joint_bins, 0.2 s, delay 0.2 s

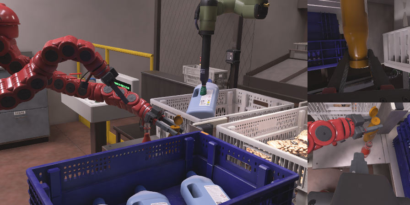R joints 31 22 -37 17 -23 -35 -19, 728 26 272, 50 36 -79, 59 -81 0, 0. L joints 20 23 -13 4 38 -8 -51, 925 78 148, 87 -35 -34, 37 93 0, 37. Torso joints 664. Camera 1065 -1096 570, -19 95 -25, 98 20 2

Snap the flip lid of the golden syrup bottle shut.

121 129 133 128 133 128 132 1 160 126 108 128 100 128 143 106 128
